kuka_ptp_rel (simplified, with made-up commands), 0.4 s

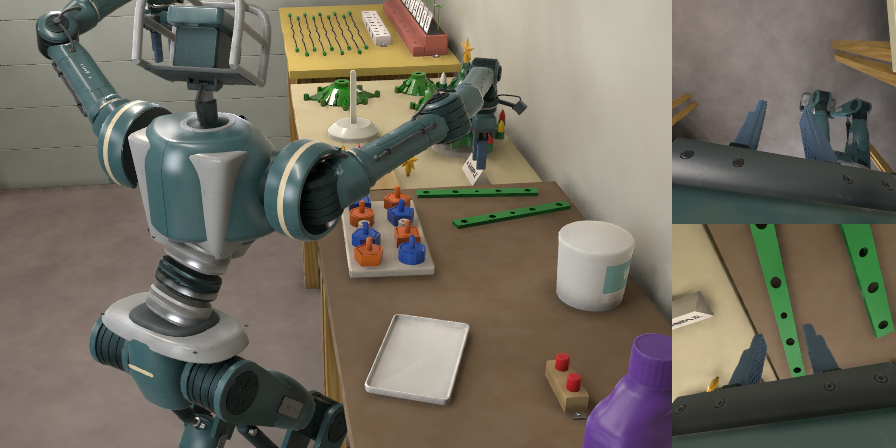R joints 107 24 -115 42 -66 90 -111, 625 -282 89, 0 0 -100, -82 -57 0, 45. L joints -9 125 27 84 124 -107 10, 379 443 283, -1 0 -100, 0 -100 0, 40. Torso joints 259. Base. Camera -1109 -1058 862, 74 50 -45, 56 -83 -1

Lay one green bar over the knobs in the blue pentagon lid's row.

R: PTP_REL {A1 -3.86, A2 1.27, A3 -0.19, A4 2.69, A5 -1.29, A6 -4.82, A7 1.28}
